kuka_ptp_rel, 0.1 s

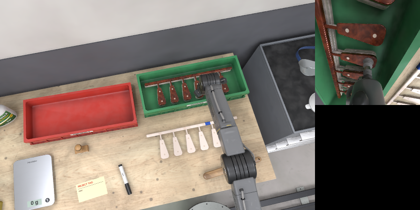R joints -10 65 -9 45 8 62 -116, 742 74 37, 15 1 -99, -86 -49 -14, 0. Torso joints 514. Base. Camera 325 318 1170, 32 -3 -95, -10 -100 0

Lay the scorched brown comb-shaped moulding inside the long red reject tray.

PTP_REL {A1 -0.19, A2 -1.89, A3 -0.01, A4 2.23, A5 -0.12, A6 -1.70, A7 -0.07}
